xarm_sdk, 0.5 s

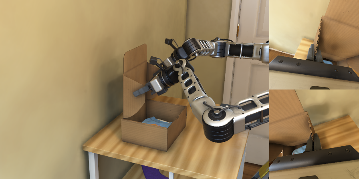R 573 -130 230, 71 -20 -67, -28 -96 0, 3. L 611 80 217, 84 -8 -54, -9 -100 0, 3. Base. Camera 337 1217 652, 23 -91 -34, -97 -24 0
right.set_servo_cartesian([573.3, -130.5, 230.1, -179.9, -47.9, -16.1])
right.set_gripper_position(22)
left.set_servo_cartesian([611.4, 80.0, 216.8, 180.0, -57.6, -5.3])
left.set_gripper_position(22)
base.move(0.0, 0.0, 0.0)

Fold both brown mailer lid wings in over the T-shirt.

right.set_servo_cartesian([557.8, -127.9, 221.1, -179.0, -55.2, -16.7])
right.set_gripper_position(40)
left.set_servo_cartesian([597.6, 82.5, 207.5, 178.2, -64.4, -3.5])
left.set_gripper_position(37)
base.move(0.1, 0.0, 0.0)
